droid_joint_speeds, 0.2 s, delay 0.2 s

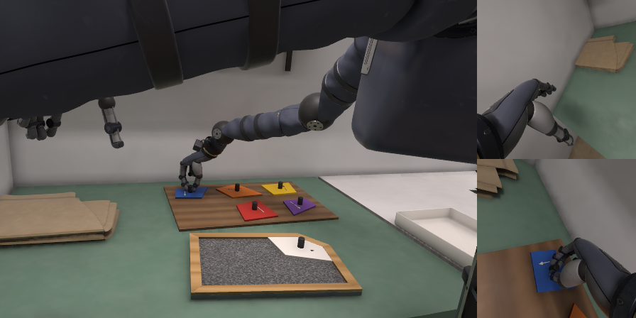R joints 30 40 -21 43 50 -36 -4, 594 -545 32, 0 0 -100, 97 -26 0, 10, tips 15 35 124, 24 59 125, 6 60 125, -10 40 65, -21 39 59. L joints 69 33 -71 120 41 -98 75, 503 76 329, 0 0 -100, -100 0 0, 96, tips 15 12 123, 21 -106 124, 4 -106 125, -13 -107 122, -28 -104 102. Torso joints 796. Base. Camera 143 520 456, 26 -93 -27, -96 -29 7

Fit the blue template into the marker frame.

[-0.03, 0.05, 0.01, 0.12, -0.03, -0.06, 0.08, 1.00, 0.000, 0.000, 0.000, -0.001, -0.005, -0.002, -0.005, -0.006, -0.002, 0.000, 0.000, -0.006, 0.003, 0.000, -0.006, 0.00, 0.00, 0.00, 0.00, 0.00, 0.00, 0.00, 0.00, 0.000, 0.000, 0.000, 0.000, 0.000, 0.000, 0.000, 0.000, 0.000, 0.000, 0.000, 0.000, 0.000, 0.000, 0.000, 0.000, 0.000, 0.000, 0.00]
